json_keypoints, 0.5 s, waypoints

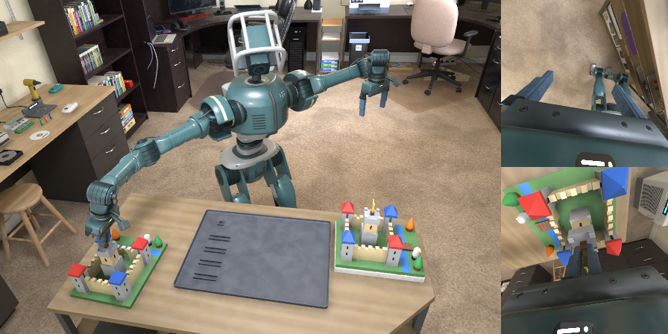R 290 -768 174, -19 -18 -97, 67 -74 1, 11. L 358 342 315, 0 0 -100, 0 -100 0, 110. Base. Camera 1262 -794 1006, -71 42 -57, 54 84 -5
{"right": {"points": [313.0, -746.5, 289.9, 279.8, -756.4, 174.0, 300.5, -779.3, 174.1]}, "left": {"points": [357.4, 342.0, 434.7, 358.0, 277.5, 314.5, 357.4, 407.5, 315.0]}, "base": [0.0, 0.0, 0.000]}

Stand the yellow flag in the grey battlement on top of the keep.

{"right": {"points": [316.0, -749.0, 286.9, 285.8, -762.9, 171.1, 299.6, -778.0, 171.2]}, "left": {"points": [358.1, 341.8, 435.2, 358.0, 276.7, 315.2, 358.1, 406.7, 315.1]}, "base": [-0.1, 0.1, 0.000]}
